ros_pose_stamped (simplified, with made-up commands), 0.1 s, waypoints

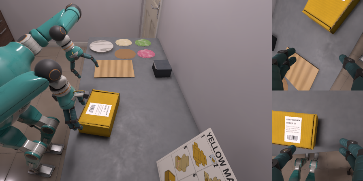R 531 -169 995, 20 11 -97, 14 -99 -8, 100, tips 0 -59 145, 12 58 147, -12 58 147. L 449 161 959, 50 2 -87, -74 -51 -43, 100, tips 0 59 146, 12 -58 146, -12 -58 147. Base. Camera 758 -554 1537, -2 72 -69, 99 11 8
right_pose: {position: {x: 0.5314, y: -0.1692, z: 0.9955}, orientation: {x: -0.991, y: -0.067, z: -0.106, w: 0.046}}
right_gripper: {position: 0.0997}
right_thumb: {thumb_x: 0.0000, thumb_y: -0.0590, thumb_z: 0.1453}
right_index: {index_x: 0.0115, index_y: 0.0577, index_z: 0.1465}
right_middle: {middle_x: -0.0115, middle_y: 0.0579, middle_z: 0.1466}
left_pose: {position: {x: 0.4490, y: 0.1607, z: 0.9585}, orientation: {x: -0.841, y: 0.476, z: -0.219, w: 0.134}}
left_gripper: {position: 0.0998}
left_thumb: {thumb_x: 0.0000, thumb_y: 0.0588, thumb_z: 0.1457}
left_index: {index_x: 0.0115, index_y: -0.0583, index_z: 0.1465}
left_middle: {middle_x: -0.0115, middle_y: -0.0580, middle_z: 0.1470}
base: {forward: 0.0000, left: 0.0000, turn_left: 0.000}

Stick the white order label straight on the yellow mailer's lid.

right_pose: {position: {x: 0.5278, y: -0.1907, z: 0.9997}, orientation: {x: -0.989, y: -0.077, z: -0.119, w: 0.036}}
right_gripper: {position: 0.1001}
right_thumb: {thumb_x: 0.0000, thumb_y: -0.0592, thumb_z: 0.1452}
right_index: {index_x: 0.0115, index_y: 0.0581, index_z: 0.1460}
right_middle: {middle_x: -0.0115, middle_y: 0.0583, middle_z: 0.1465}
left_pose: {position: {x: 0.4497, y: 0.1606, z: 0.9587}, orientation: {x: -0.841, y: 0.476, z: -0.218, w: 0.135}}
left_gripper: {position: 0.1000}
left_thumb: {thumb_x: 0.0000, thumb_y: 0.0590, thumb_z: 0.1457}
left_index: {index_x: 0.0115, index_y: -0.0582, index_z: 0.1472}
left_middle: {middle_x: -0.0115, middle_y: -0.0583, middle_z: 0.1469}
base: {forward: 0.0001, left: -0.0003, turn_left: 0.000}
